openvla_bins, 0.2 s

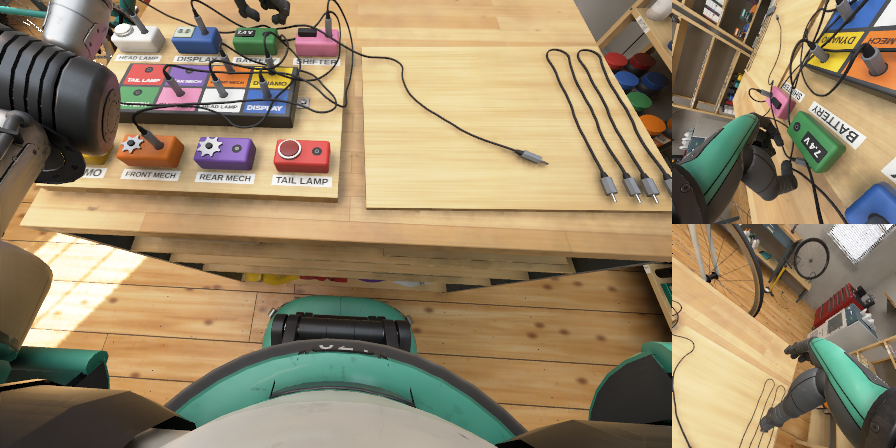R 322 -342 134, 2 35 94, 5 -94 35, 96, tips 15 -12 123, 21 106 124, 4 106 125, -13 107 122, -28 104 102. L -134 -399 443, 8 6 100, -97 -24 9, 13, tips 17 -27 106, 18 -67 108, 6 -44 74, -10 -40 66, -21 -39 60. Base. Head 3 53. Camera 310, -1 -35 -94

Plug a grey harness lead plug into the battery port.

128 128 128 128 128 128 255 128 128 128 128 128 128 128 128 128 128 128 128 128 128 128 127 131 136 128 128 128 35 128 128 128 128 128 128 128 128 128 128 128 128 128 128 128 128 128 128 128 128
